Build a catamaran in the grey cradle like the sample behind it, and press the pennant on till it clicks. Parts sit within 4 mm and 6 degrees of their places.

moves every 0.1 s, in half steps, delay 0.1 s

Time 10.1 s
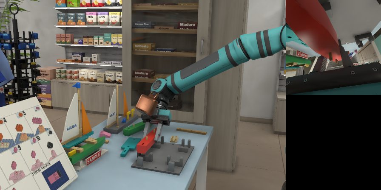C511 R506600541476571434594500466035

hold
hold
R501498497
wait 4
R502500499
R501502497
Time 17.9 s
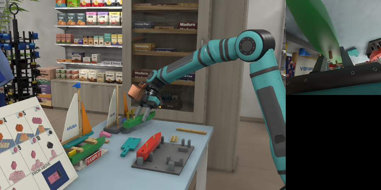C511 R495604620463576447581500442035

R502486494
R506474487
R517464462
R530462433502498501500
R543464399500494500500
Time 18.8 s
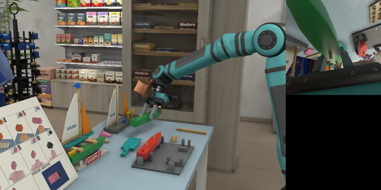C511 R505594596465577446585501447035

R561476363499484499500
R559478361499484499500
R560480360499484499500
R561484360500484500500
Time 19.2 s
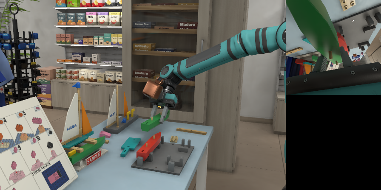C511 R517590568472577443590500456035

R562490361500486500500
R560504362500486500500
R557518365499488498500
R550534384497490500500
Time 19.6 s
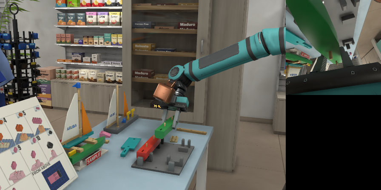C511 R526590547476577441593500463035

R540544410
R524544446
R512536475500500500500
R505522492
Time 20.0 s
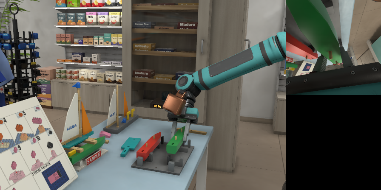C511 R533598532478577440594500466035

hold
hold
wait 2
R501500502
R501504502
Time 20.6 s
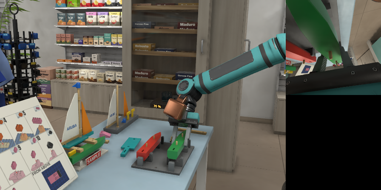C511 R533600531478577440594500466035

R501506502
R500508500
R502510499
R502512499
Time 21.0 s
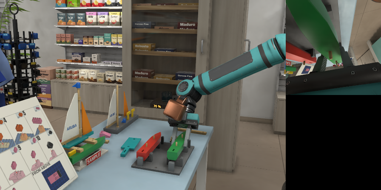C511 R533602532478577440594500466035

R502510499
R503510501
R503510501
R502510499
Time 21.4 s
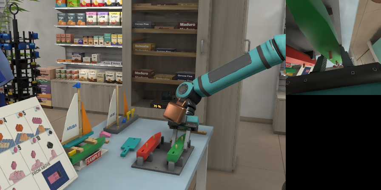C511 R533604532478577440594500466035

R500510500
R500510500
hold
R502502499
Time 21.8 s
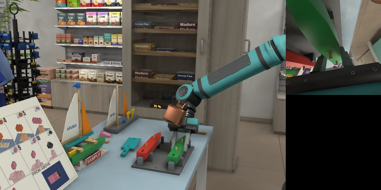C511 R533606532478577439594500466035

hold
hold
R502500499500500500517
R502498499
hold
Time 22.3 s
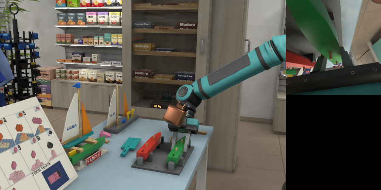C511 R533607532478577440594500466051

hold
hold
hold
R502488503
R504474509
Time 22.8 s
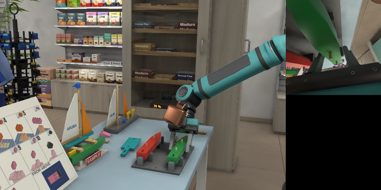C511 R533606532478577439594500466052

R509448521
R516430535500506500500
R524422558498522501500
R531428583497540502500
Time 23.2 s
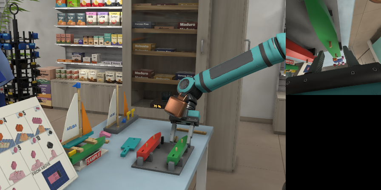C511 R536594540473576441591500459052

R534450591495554504500
R534474594495562504492
R532492592496566504500
R532500591496568505500
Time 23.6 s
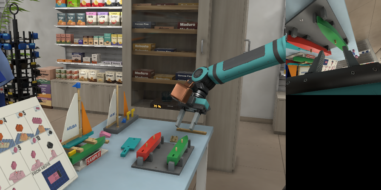C511 R541589554454574450573500432044

R533504591497568505500
R533508593497568505500
R534510595500568506500
R535512594500568506500
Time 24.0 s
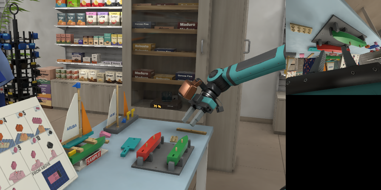C511 R546590571435571471540499408044

R538512595501568506500
R539514596500568506500
R539514596500568506500
R542514597501568508500
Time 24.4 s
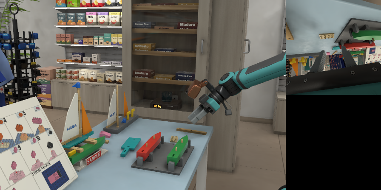C511 R553593590426567503495499400044

R546516603504566507500
R550522607504564505500
R542534600504550503500
R528544584502534503500
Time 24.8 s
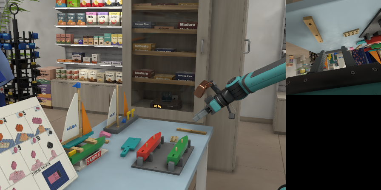C511 R560596606429565528464500407044

R512546556
R499538530
R496520511502502499500
hold
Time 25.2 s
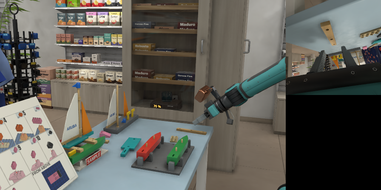C511 R561603614431564533457500410044

R500500500
hold
hold
R496508501
R490520504
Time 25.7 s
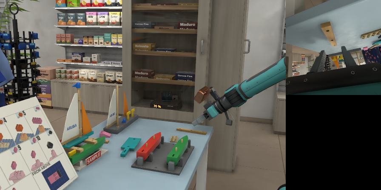C511 R561604614431564533457500410044

R483534507
R480542507
R481542509
R484534506
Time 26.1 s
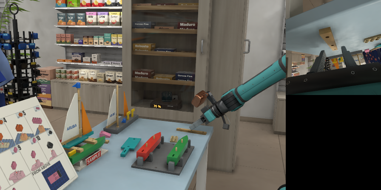C511 R557611615431564533457500410044

R491520505
hold
hold
hold
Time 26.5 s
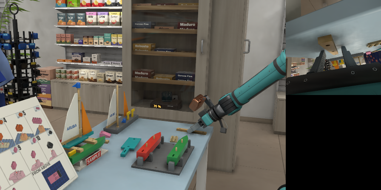C511 R556614616431564533457500410044

R502498499500500500460
R502498499500500500460
R502498499500500500460
hold
R502496499
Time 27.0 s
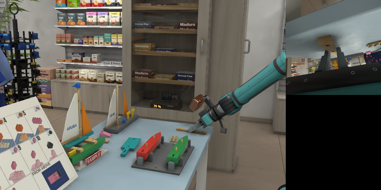C511 R556614616431564533457500410018

R502488499
R502476499
R502464499
R502458499
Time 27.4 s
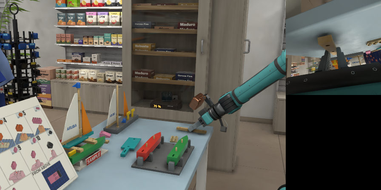C511 R556610616431564533457500410018

R502460499
R502466499
R502478499
hold
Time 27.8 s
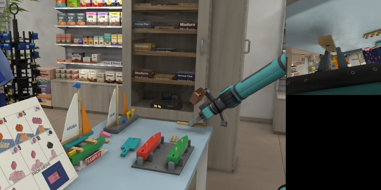C511 R556605616431564533457500410018

hold
hold
R499488496
R496476490
R486462469
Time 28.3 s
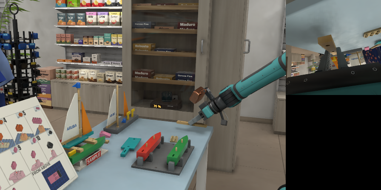C511 R556604616431564533457500410018

R475454445
R462450414
R452448393
R449454388
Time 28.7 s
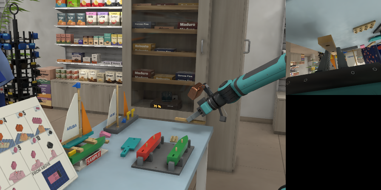C511 R549595603431565534456501410018

R450462392
R455470401
R458474407
R460476410499498501500
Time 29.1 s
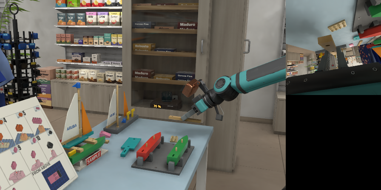C511 R542590587431564534456501410018

R459478411499496501500
R458480409498494501500
R457480408
R456480403500494500500
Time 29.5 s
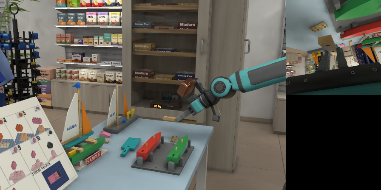C511 R534587571430564532458500409018

R453482398500494500500
R450488390498492501500
R446494384498492501500
R445506377498492501500
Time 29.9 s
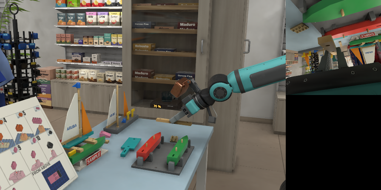C511 R525584550429564530462501408018

R444518376500492500500
R450536392
R461546414497496500500
R478548449
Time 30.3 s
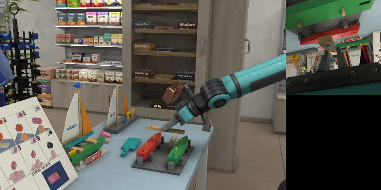C511 R516587532428564528465501406018

R491538477
R500522493
R502510499
hold
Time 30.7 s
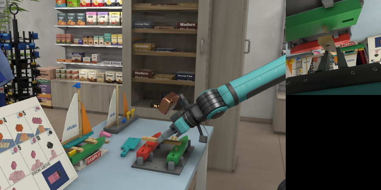C511 R514594528428564526465500406018

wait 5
R501498502
hold
hold
hold
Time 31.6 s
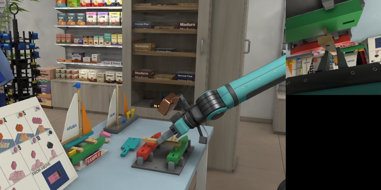C511 R514594528428564526465500406018

R503500500
R503502500
R503504500
R503506500
R503508500
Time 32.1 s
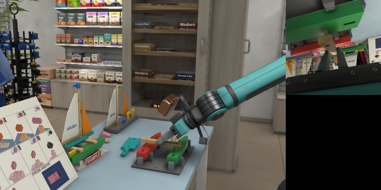C511 R514595528428564526465500406018

R502510499
R502510499
R502510499
R502510499
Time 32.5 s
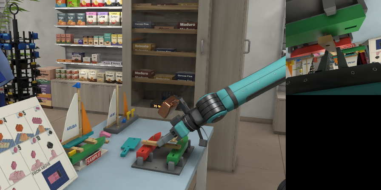C511 R514597528428564526465500406018

R500508500
R501508502
R503510500
R503508500
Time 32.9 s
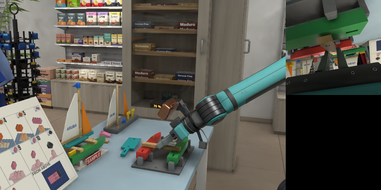C511 R514600528428564526465500406018

hold
hold
hold
R502498499500500500517
R500498500
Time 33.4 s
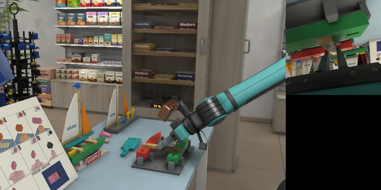C511 R514600528428564526465500406018

hold
hold
hold
hold
hold
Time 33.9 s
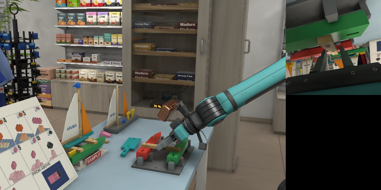C511 R514600528428564526465500406035

R508488497
R512474496
R514450499
R504432509
R467430533
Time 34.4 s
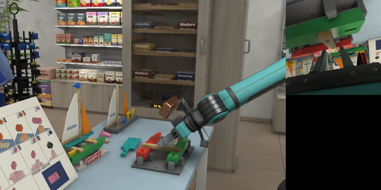C511 R516594528428564526465500406035

R428442557
R397466577
R387484586500500500508
R388498588500500497500
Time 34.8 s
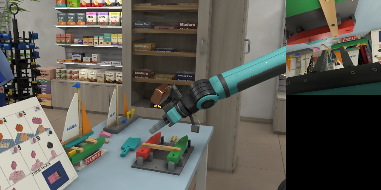C511 R500585540428565526466500406044

R391506585500500493500
R399514579494500482500
R406518574489500471500
R406522575485498461500
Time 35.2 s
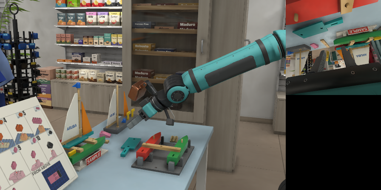C511 R481588555435573524466500406043

R403524578483496454500
R399528580482496450500
R399528580483496449500
R401530581484498452500
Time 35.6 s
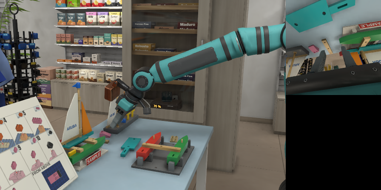C511 R463593569460591514468500405043

R406532579485498454500
R417538567490498465500
R429544552495500478500
R453540533498500490500
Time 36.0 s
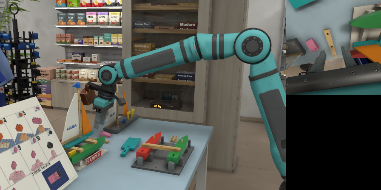C511 R447600581482598506469500405043

R471532518
R487520505
hold
hold
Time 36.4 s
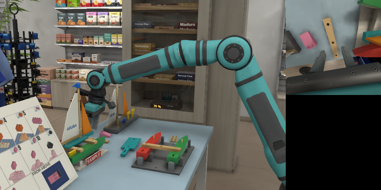C511 R444605584484598506469500405043

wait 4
R501496497
hold
hold
hold
R496508501
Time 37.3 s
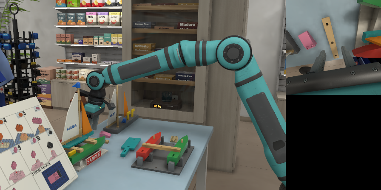C511 R443605583483598506469500405043

R491520504
R483534505
R479540506
R481538506
